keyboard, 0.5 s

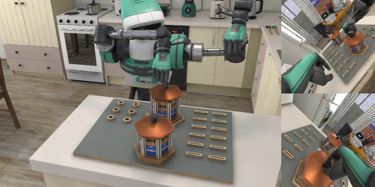R 92 529 1073, 0 100 0, -13 0 -99, 7, tips 15 32 124, 15 63 125, 7 45 63, -10 43 56, -22 42 51. L 365 424 1118, 1 100 0, 52 -1 85, 4, tips 15 -33 125, 16 -60 126, 6 -44 74, -10 -40 66, -22 -39 60. Base. Camera 718, -1 47 88, 100 3 0

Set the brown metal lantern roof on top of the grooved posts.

R> f3 x7
